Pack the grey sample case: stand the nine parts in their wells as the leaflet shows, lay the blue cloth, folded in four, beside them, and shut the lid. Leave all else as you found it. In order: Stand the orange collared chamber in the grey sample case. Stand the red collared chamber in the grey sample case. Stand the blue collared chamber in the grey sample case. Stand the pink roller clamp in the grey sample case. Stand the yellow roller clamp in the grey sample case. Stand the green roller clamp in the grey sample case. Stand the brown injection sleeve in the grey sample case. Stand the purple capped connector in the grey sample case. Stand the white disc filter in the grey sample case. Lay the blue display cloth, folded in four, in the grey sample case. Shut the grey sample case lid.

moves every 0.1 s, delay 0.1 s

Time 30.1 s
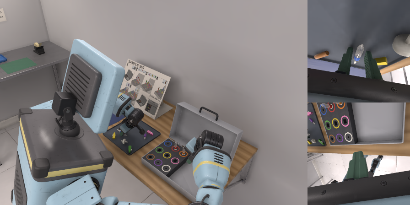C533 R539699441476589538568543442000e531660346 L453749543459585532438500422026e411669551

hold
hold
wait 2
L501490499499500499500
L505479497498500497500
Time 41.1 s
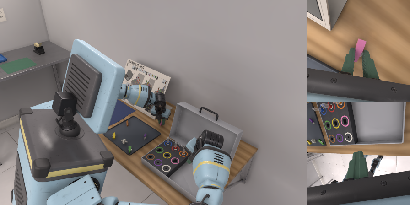C533 R539699441476589538568543441000e531660346 L514747565510597523591501458017e437670537

hold
hold
L500501500500500500500
L500501500500500500514
hold
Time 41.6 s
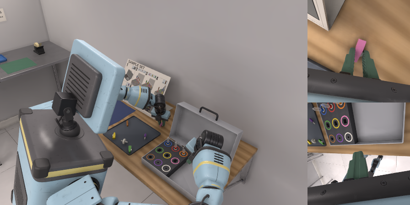C533 R539699440476589538568544442000e531660346 L514749565511597524591500458017e437671537

hold
hold
L500499499501500500500
L500499499504500498500e498492501
L500499501509500496500
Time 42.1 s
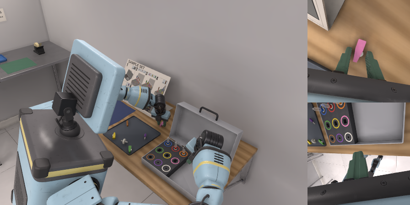C533 R539699441476589538568544441000e531660346 L514749565510597524591501458031e437671537

L500497502517499492500
L500497502523499490500
L501497502525500488500
L501499501524500488500e500503500
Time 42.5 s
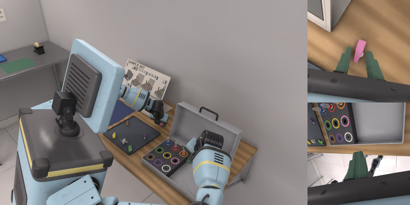C533 R539699441476589538568544441000e531660346 L514748566520586546591501459031e435665538

L501501500519500490500e498516503
L501503501513500493500e498518503
L501503501507500497500
hold
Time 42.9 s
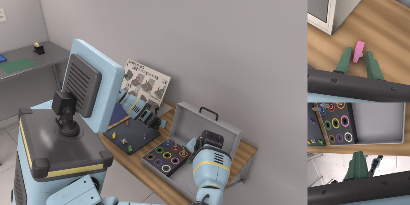C533 R539699441476589538568544441000e531660346 L514749566531566568591500459031e434669539

hold
L500500501500500500500
hold
L500500501500500500469
hold
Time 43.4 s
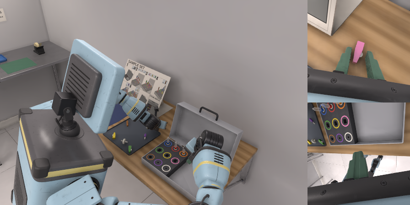C533 R539699440476589538568544442000e531660346 L514749566531565570591500459031e435669538

hold
hold
hold
hold
L499490499e494499504
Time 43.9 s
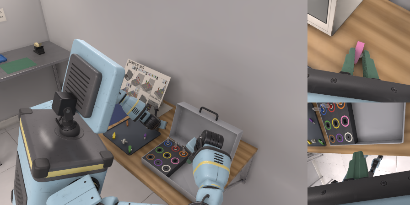C533 R539699440476589538568544441000e531660346 L514749566531565570591500459017e435669538

L498479495498499498500e487496509
L494470485491497494500
L490466472483495490500
L490464459476492487500
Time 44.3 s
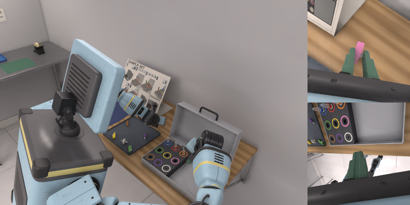C533 R539699441476589538568544441000e531660346 L512738561533569564592491462017e429667542

L490469449471489486500
L494474445468487487500e481491508
L498478443467487489500e487494505
L503482442466486491500e495499502
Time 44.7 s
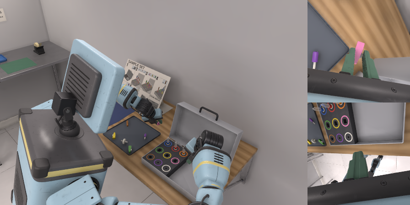C533 R539699440476589538568544442000e531660346 L509725539541584537591460489017e418661547

L506486443465485493500e501504500
L509490444465484496500e507508498
L513493444465484499500e512511496
L517497445465484502500e516515494
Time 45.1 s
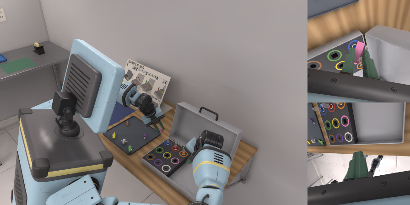C533 R539699440476589538568543441000e531660346 L512719514544590501585458533017e418662547

L520500446465485504500e520518491
L524506448466486506500e524518488
L527511452467486508500e528522484
L526518461472489509500
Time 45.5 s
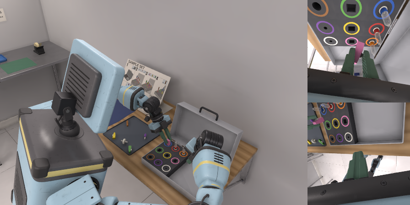C533 R539699441476589538568543441000e531659346 L522720491541584465575490565017e427668543

L522521472480492507500
L513523485489496504500
L504519495496498501500
L500510500
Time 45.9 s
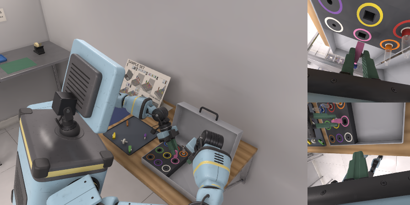C533 R539699440476589538568543441000e531660346 L530729481538576448568515572017e436680537

hold
L500501500
hold
hold
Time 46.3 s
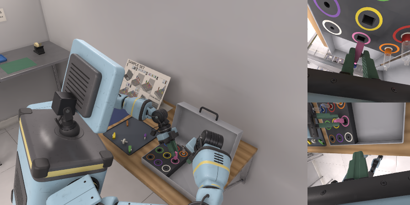C533 R539699440476589538568543442000e531660346 L529731481539576448568515572017e436681537

hold
L500501500500501500500
L499503499500502499500
L499505499
L499505499500501499500
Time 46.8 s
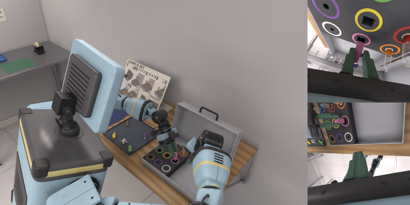C533 R539699440476589538568544441000e531660346 L529731481539576447569514571017e436682537

L499505499500501499500
L499506499
L500506500
L500505500
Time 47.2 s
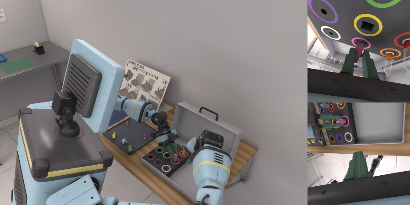C533 R539699440476589538568544441000e531660346 L529734481539575447570514570017e435683537

L500505500
L500506500
L500506500
L500505500
